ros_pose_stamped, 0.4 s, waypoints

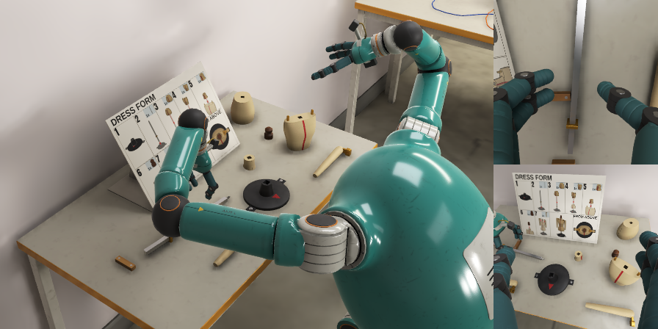R 374 -279 1124, 85 19 -49, 21 -98 -2, 126, tips 0 -75 146, 12 74 147, -12 74 147. L 561 50 826, 3 -9 -100, -99 12 -4, 46, tips 0 32 145, 12 -31 147, -12 -31 147. Base. Camera -293 1075 1915, 45 -66 -60, -83 -56 0
right_pose: {position: {x: 0.3736, y: -0.2795, z: 1.1236}, orientation: {x: -0.860, y: -0.086, z: -0.499, w: 0.060}}
right_gripper: {position: 0.1261}
right_thumb: {thumb_x: 0.0000, thumb_y: -0.0749, thumb_z: 0.1456}
right_index: {index_x: 0.0115, index_y: 0.0736, index_z: 0.1467}
right_middle: {middle_x: -0.0115, middle_y: 0.0736, middle_z: 0.1467}
left_pose: {position: {x: 0.5610, y: 0.0500, z: 0.8257}, orientation: {x: 0.661, y: -0.749, z: 0.043, w: 0.016}}
left_gripper: {position: 0.0455}
left_thumb: {thumb_x: 0.0000, thumb_y: 0.0317, thumb_z: 0.1454}
left_index: {index_x: 0.0115, index_y: -0.0307, index_z: 0.1466}
left_middle: {middle_x: -0.0115, middle_y: -0.0310, middle_z: 0.1466}
base: {forward: 0.0000, left: 0.0000, turn_left: 0.000}

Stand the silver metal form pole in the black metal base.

right_pose: {position: {x: 0.3737, y: -0.2794, z: 1.1236}, orientation: {x: -0.860, y: -0.086, z: -0.499, w: 0.061}}
left_pose: {position: {x: 0.5668, y: 0.0722, z: 0.7837}, orientation: {x: 0.649, y: -0.760, z: -0.025, w: -0.028}}
left_gripper: {position: 0.0461}
left_thumb: {thumb_x: 0.0000, thumb_y: 0.0319, thumb_z: 0.1451}
left_index: {index_x: 0.0115, index_y: -0.0314, index_z: 0.1473}
left_middle: {middle_x: -0.0115, middle_y: -0.0310, middle_z: 0.1472}
